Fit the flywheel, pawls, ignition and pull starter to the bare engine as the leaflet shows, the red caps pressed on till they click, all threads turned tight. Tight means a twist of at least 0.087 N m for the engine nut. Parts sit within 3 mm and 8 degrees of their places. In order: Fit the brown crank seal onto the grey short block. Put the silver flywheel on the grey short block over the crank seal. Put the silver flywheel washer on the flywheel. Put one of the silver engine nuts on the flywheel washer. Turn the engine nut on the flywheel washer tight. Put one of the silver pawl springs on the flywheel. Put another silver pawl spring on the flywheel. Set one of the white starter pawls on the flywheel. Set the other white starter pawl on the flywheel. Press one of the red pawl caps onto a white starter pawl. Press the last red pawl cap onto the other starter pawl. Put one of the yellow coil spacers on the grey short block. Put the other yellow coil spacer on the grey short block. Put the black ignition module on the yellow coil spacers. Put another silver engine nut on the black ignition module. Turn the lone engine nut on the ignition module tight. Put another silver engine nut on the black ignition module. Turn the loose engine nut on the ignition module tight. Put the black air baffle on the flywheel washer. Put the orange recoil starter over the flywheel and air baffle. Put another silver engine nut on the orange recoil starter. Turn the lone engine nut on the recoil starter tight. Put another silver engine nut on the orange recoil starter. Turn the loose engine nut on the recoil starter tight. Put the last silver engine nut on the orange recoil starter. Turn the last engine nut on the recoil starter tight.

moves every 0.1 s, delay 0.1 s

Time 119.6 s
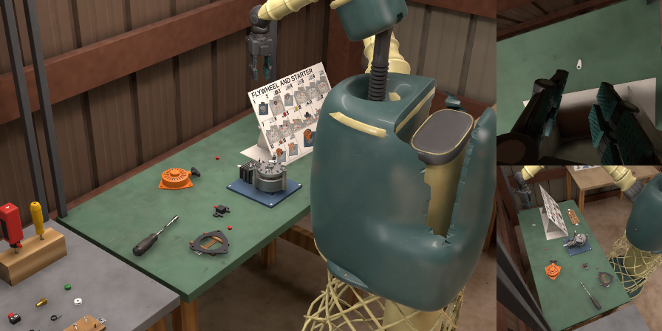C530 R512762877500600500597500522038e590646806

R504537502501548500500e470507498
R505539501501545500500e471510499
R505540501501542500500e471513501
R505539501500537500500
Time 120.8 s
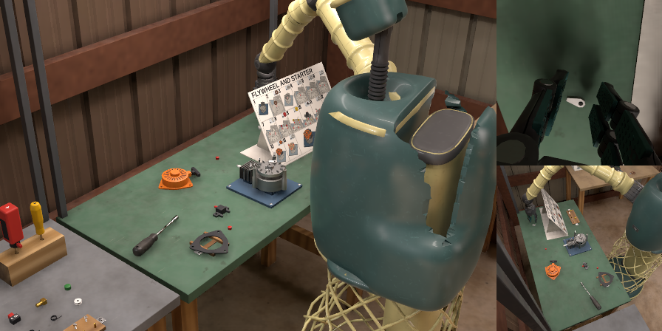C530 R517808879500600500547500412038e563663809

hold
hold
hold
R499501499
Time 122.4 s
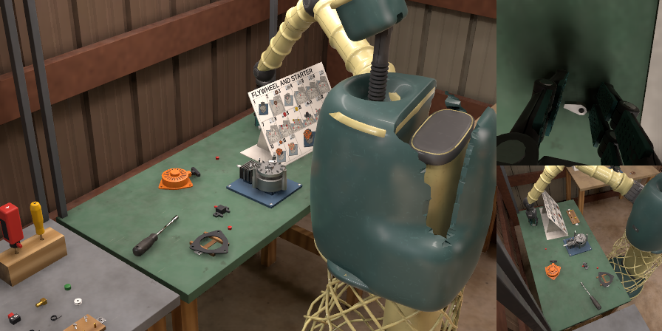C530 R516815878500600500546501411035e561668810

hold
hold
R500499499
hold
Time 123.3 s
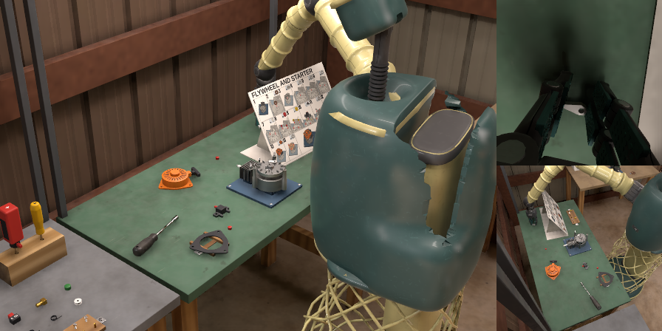C530 R516813878499600500546501411028e562667810

R500489500
R500493499
hold
R499499500
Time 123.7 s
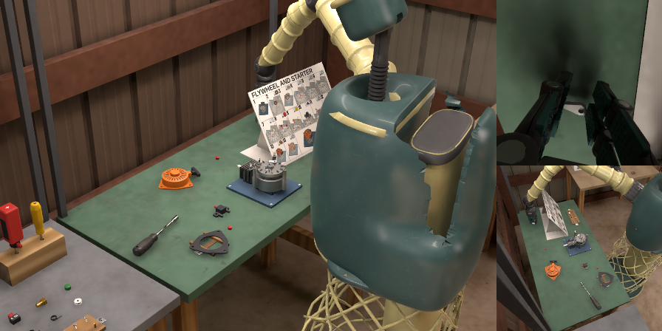C530 R516810878499600500546501411028e562664809

hold
hold
hold
R500488499500495500500
R500475499500489500500
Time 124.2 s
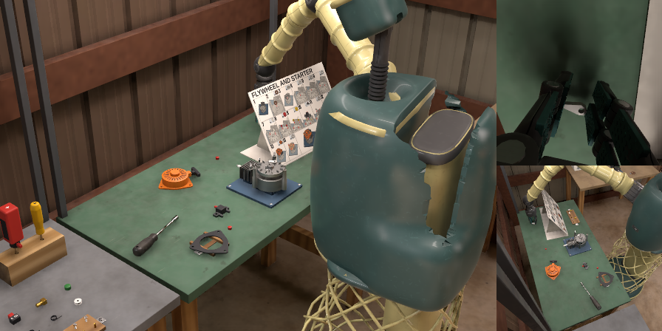C530 R516810878499600500546501411028e562664809

R499462498500480500500
R498453496500472499500e527474495
R498451495499468499500e530476496
R498455495499466500500
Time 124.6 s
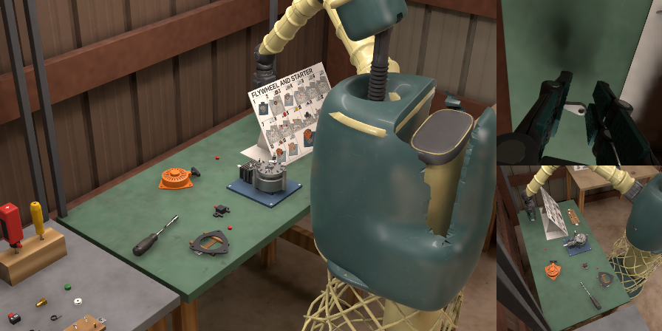C530 R516795877499600501570501428028e570655807

R496458494499464500500
R496460493500464499500
R495462491500464500500e526488498
R494463490499465500500e527491499
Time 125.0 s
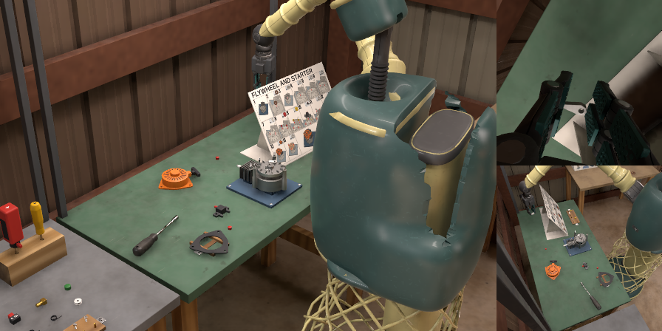C530 R514776875499600500597501474028e582646805

R494464490499465500500e525492499
R494466489500464500500e522493499
R493467486500464500500e521494498
R492466484500465500500e519495498
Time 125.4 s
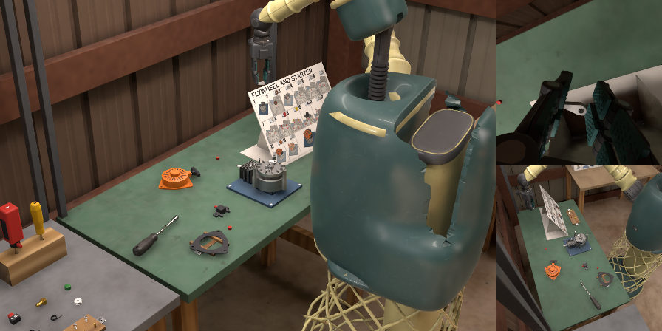C530 R512760871499600500596501528028e593642804

R491467482499465499500e517496499
R490468480499464499500e516496499
R488470477500465500500e514496497
R487471473500465500500e513496497
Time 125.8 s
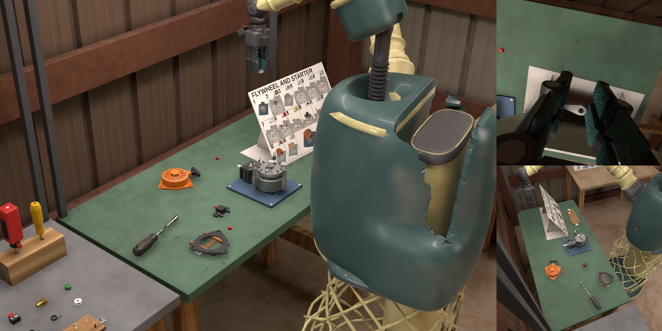C530 R509745863500600500567500574028e602640803

R486473468499465500500
R483479464499465500500
R482494463499469500500
R484507466499475500500
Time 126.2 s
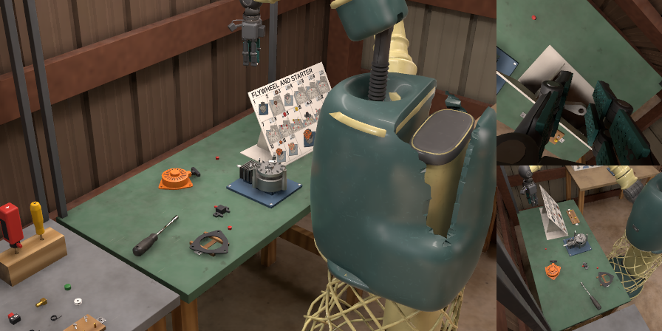C530 R503734850500600500519500598028e606638802

R490515477500482500500e498507505
R495516489500489500500
R499511497
R500503499499499501500
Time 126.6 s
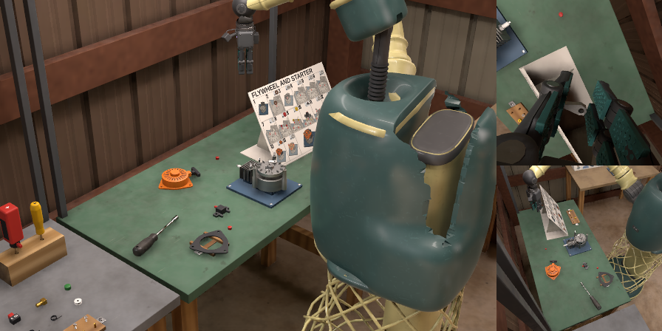C530 R498739840501600500490500599028e604639803

R500499499
hold
B499500500
B491500496
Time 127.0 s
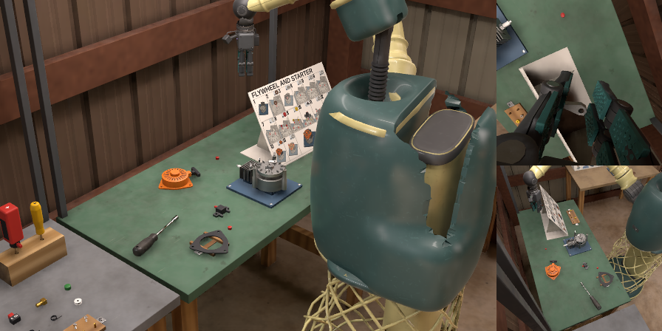C530 R498740839500600499489501599028e605640804

B478500490
B464500485
B453501481
B447501478
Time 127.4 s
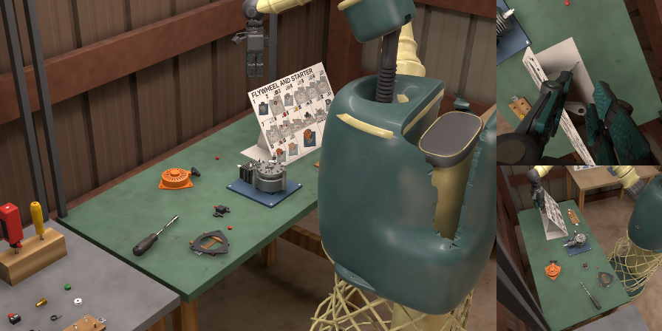C530 R510741838501600499491501600028e617640798

R501499499 B446501479
B451501481
R498500500 B462501484
R497501500500500499500 B475500490
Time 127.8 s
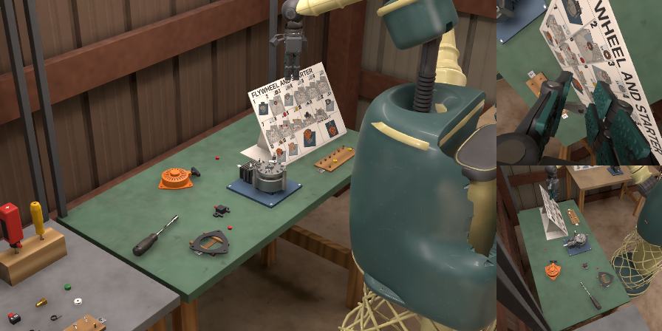C530 R547740829499600499499501600028e651640782

hold
hold
hold
hold
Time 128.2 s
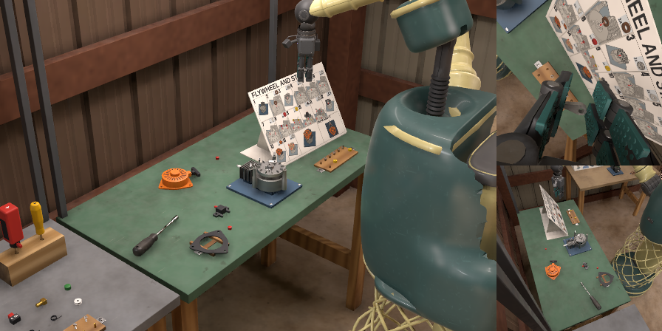C530 R551740827500600500500500600028e653640780

hold
hold
hold
hold
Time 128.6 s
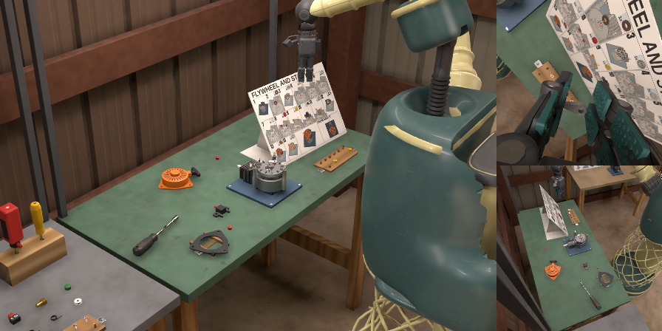C530 R552740827500600500500500600028e654640780

hold
hold
R495494489500497500500
R490491478500494500500
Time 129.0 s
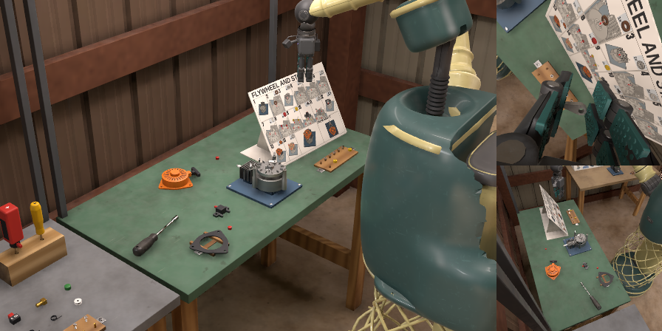C530 R552740827500600499500501600028e653640780

R483496463500489500500
R478504450500484500500e490494496
R475511444500479500500e487497499
R474516442499476500500e483500501
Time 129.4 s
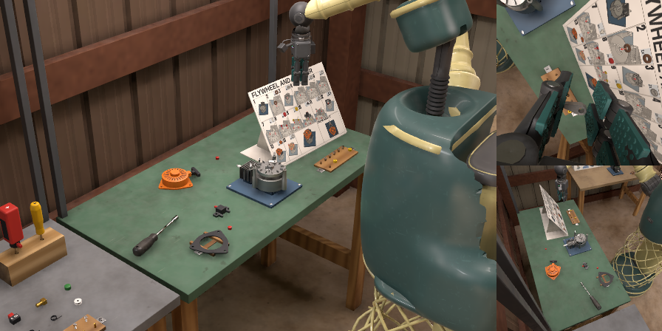C530 R545739812500600500483500599028e651637777

R475520442499473501500e479502502
R475521443499472501500e477503502
R475523444499471501500e472505503
R475526444499471501500e468507503
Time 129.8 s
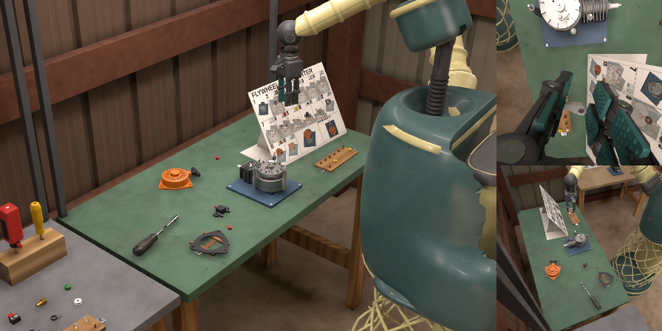C530 R534747787501600500447500585028e641636777

R476529447499472501500e465508503
R477531448499473501500e461510502
R478535450499475501500e458512501
R480539454500477501500e455515500
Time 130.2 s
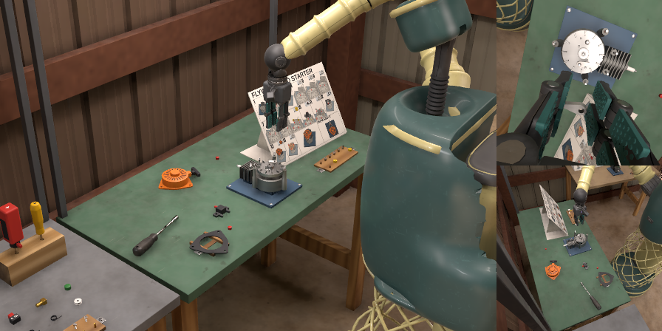C530 R523760764501600500416501555028e625639778

R484542464500482501500e459517500
R489542476499487501500e465518501
R495534487499492501500e476516502
R499524496e486512503
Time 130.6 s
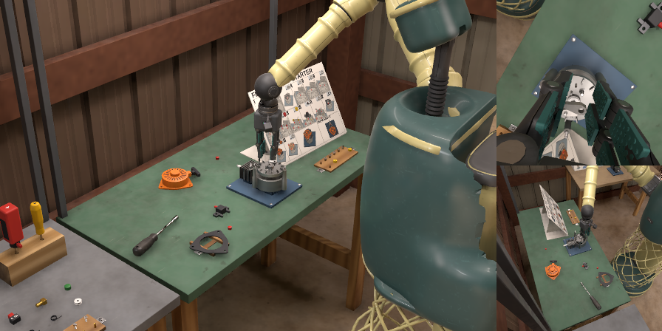C530 R516778747501600500404500529028e606646777

R500512500
R500504500
hold
hold
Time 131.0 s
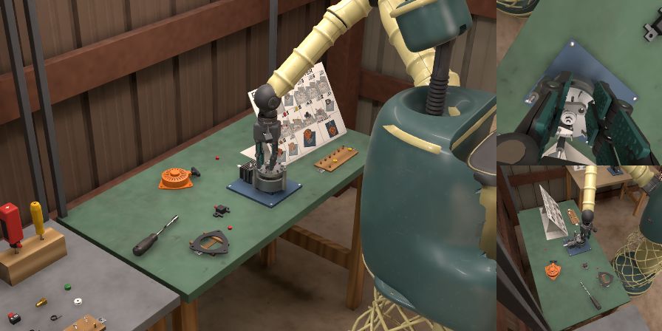C530 R516784746500600500404500527028e602649778

hold
hold
R501500500
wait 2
R500500500
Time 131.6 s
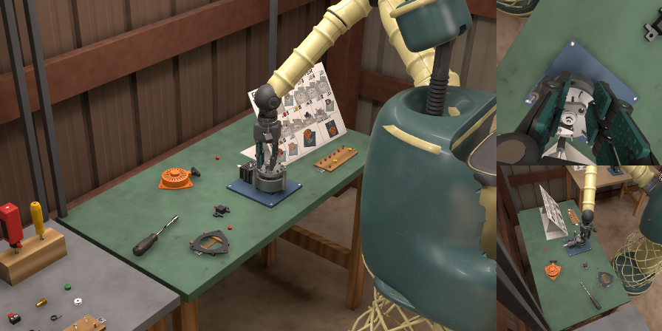C530 R516784747500600500404500527028e603649778

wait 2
R500500501
R500501503
R501502505
R501502505501501499500
R500502505
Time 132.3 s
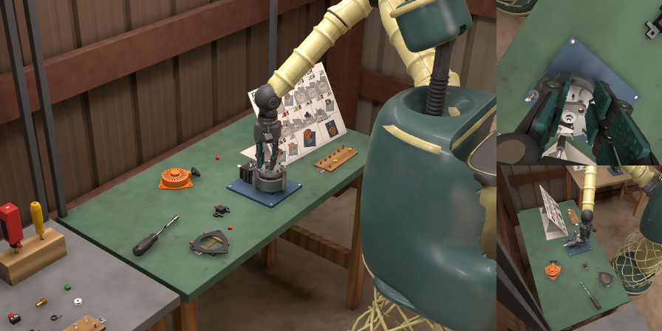C530 R516785748500600500404500527028e603649779

R500502503
R500503501
R500503501
R500503500
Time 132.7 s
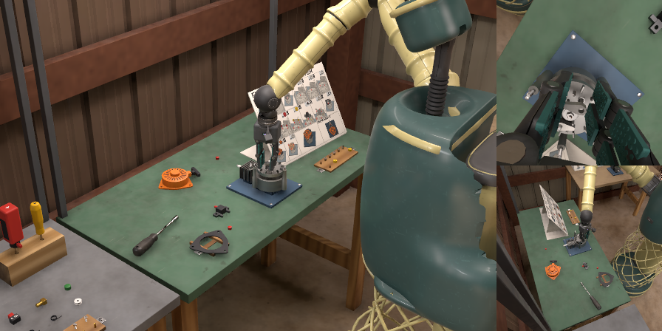C530 R517786749501600500404500528028e602650779

R500502499
R500503499
R500503500
R499503500
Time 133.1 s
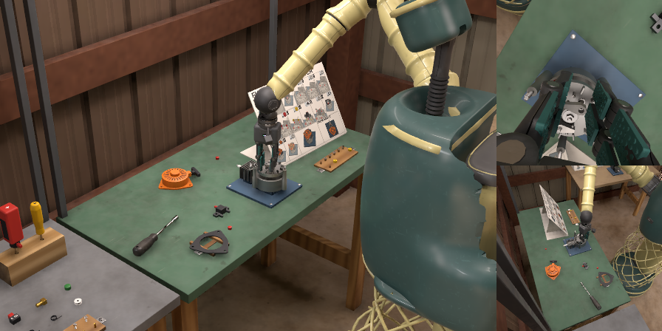C530 R517787750501600501404500528028e602650779

R500503500
R500504500
R500504500
R500503500
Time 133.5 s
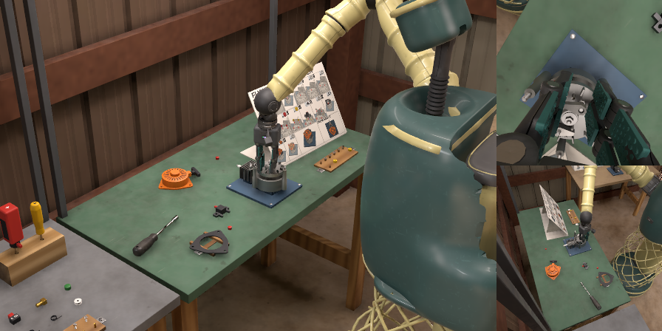C530 R517789750500600500404500528028e601651779

R500502499
hold
hold
R500500500
